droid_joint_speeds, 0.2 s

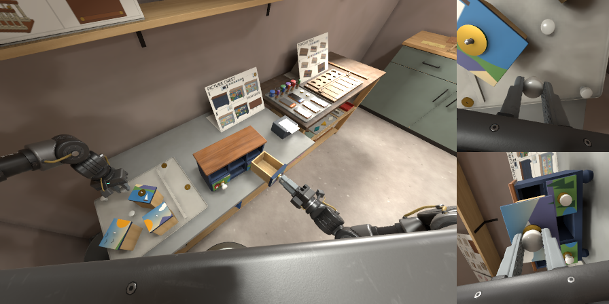R joints 23 57 -106 106 64 9 132, 405 -264 179, 83 55 -4, -2 -4 -100, 26. L joints 71 60 -99 98 -65 -13 -40, 440 439 132, 0 0 -100, -24 97 0, 26. Torso joints 909. Base. Camera 123 -7 795, 59 -5 -81, -8 -100 0

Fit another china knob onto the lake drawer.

[-0.08, -0.31, 0.15, -0.37, 0.17, -0.02, 0.11, 1.00, -0.02, 0.11, 0.25, 0.32, -0.28, -0.08, 2.29, 1.00, 0.002, 0.000, 0.000, 0.00]
